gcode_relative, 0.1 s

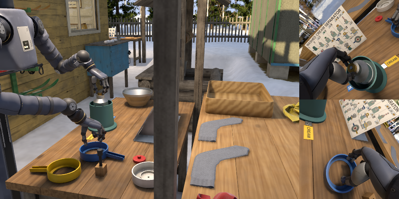R 441 -193 72, 0 1 -100, 82 57 1, 53, tips 15 12 125, 24 81 125, 7 81 125, -10 40 66, -21 39 60. L 435 145 215, 0 0 -100, -94 35 0, 24, tips 15 -27 124, 24 -67 125, 6 -65 124, -10 -41 63, -21 -39 57. Base. Camera 669 -1314 614, 3 96 -29, 100 -3 -1

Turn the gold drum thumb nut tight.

T1 G91 G1 X0.0 Y0.0 Z0.0 A0.0 B0.0 C0.0 S53.6
T2 G91 G1 X0.0 Y0.0 Z0.0 A0.1 B0.0 C-4.5 S9.1
T2 M100 (thumb) 1.0 -2.4 -1.1
T2 M100 (index) -0.9 2.0 -0.1
T2 M100 (middle) 0.0 1.2 -0.2
T2 M100 (ring) 0.0 0.1 -1.3
T2 M100 (little) 0.1 0.3 -1.2
